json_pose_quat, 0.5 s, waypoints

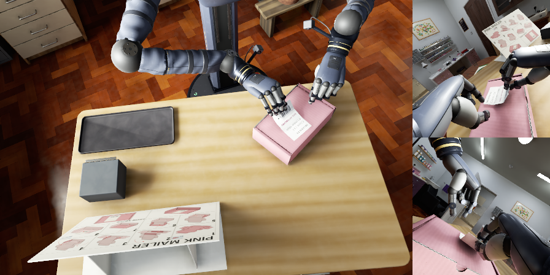R 559 5 110, 65 32 -69, 62 30 73, 0, tips 14 42 124, 20 51 125, 2 51 124, -12 45 120, -28 49 109. L 568 94 134, 19 -33 -93, -80 50 -34, 8, tips 15 -30 125, 15 -63 125, 6 -43 74, -10 -40 66, -22 -39 59. Camera 1003 -280 943, -45 4 -89, 28 95 -10
{"right": {"position": [0.559, 0.005, 0.110], "rotation": [0.208, 0.484, 0.780, 0.337], "gripper": 0.000, "thumb": [0.014, 0.042, 0.124], "index": [0.020, 0.051, 0.125], "middle": [0.002, 0.051, 0.124], "ring": [-0.012, 0.045, 0.120], "little": [-0.028, 0.049, 0.109]}, "left": {"position": [0.568, 0.094, 0.134], "rotation": [0.007, -0.462, 0.866, -0.193], "gripper": 0.008, "thumb": [0.015, -0.030, 0.125], "index": [0.015, -0.063, 0.125], "middle": [0.006, -0.043, 0.074], "ring": [-0.010, -0.040, 0.066], "little": [-0.022, -0.039, 0.059]}}

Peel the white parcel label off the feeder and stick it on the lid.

{"right": {"position": [0.559, 0.004, 0.109], "rotation": [0.206, 0.485, 0.782, 0.331], "thumb": [0.017, 0.063, 0.115], "index": [0.020, 0.032, 0.116], "middle": [0.004, 0.041, 0.118]}, "left": {"position": [0.630, 0.041, 0.091], "rotation": [0.008, -0.464, 0.864, -0.194], "middle": [0.006, -0.043, 0.073], "ring": [-0.010, -0.040, 0.065], "little": [-0.021, -0.039, 0.059]}}
